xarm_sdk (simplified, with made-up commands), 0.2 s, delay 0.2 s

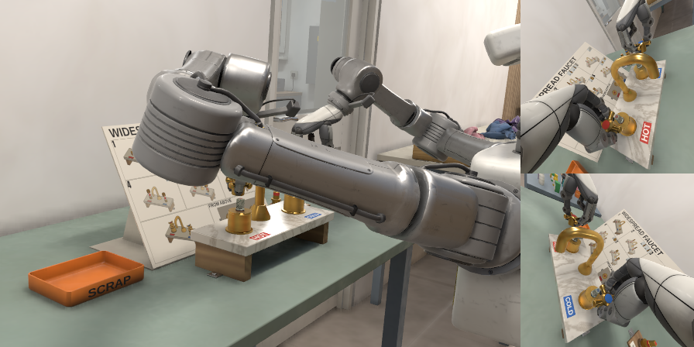R 543 -129 176, 0 0 -100, 75 66 0, 16, tips 15 32 134, 26 65 135, 7 63 135, -11 47 60. L 542 138 177, 1 0 -100, -75 66 -1, 17, tips 16 -33 134, 25 -66 135, 7 -64 135, -11 -45 61. Base. Camera -112 996 428, 56 -80 -21, -81 -58 5
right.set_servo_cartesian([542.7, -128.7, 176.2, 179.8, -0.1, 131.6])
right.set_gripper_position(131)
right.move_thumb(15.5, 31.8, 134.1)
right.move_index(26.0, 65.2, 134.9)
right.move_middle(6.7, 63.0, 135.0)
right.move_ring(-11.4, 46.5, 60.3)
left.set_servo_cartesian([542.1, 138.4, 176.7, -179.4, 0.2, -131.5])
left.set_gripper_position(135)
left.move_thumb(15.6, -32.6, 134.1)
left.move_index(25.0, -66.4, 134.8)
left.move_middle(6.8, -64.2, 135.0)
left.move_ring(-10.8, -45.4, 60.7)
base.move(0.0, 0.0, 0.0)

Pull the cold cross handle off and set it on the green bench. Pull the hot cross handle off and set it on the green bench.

right.set_servo_cartesian([507.9, -195.9, 117.1, 180.3, 0.1, 116.1])
right.set_gripper_position(9)
right.move_thumb(16.4, 49.4, 129.1)
right.move_index(24.7, 58.1, 132.8)
right.move_middle(5.8, 54.8, 131.1)
right.move_ring(-11.6, 46.8, 60.3)
left.set_servo_cartesian([506.5, 204.8, 117.7, -180.0, -0.2, -117.1])
left.set_gripper_position(15)
left.move_thumb(15.6, -48.5, 129.6)
left.move_index(24.1, -59.6, 132.8)
left.move_middle(6.7, -56.2, 131.7)
left.move_ring(-10.8, -47.2, 59.9)
base.move(0.1, 0.0, 0.0)
